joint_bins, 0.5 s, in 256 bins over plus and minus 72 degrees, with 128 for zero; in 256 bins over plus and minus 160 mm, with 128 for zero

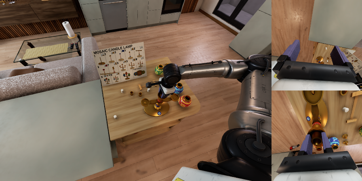R joints 63 84 -77 131 78 -81 165, 343 -385 226, 0 0 -100, 89 -45 0, 30. L joints 115 64 -97 119 107 -99 124, 420 310 445, 0 0 -100, 93 -36 0, 94. Torso joints 403. Base. Camera 212 -46 759, 40 -36 -84, -66 -75 0

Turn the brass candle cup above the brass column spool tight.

128 128 128 128 128 128 128 122 128 128 128 128 128 128 128 255 128 128 128 128
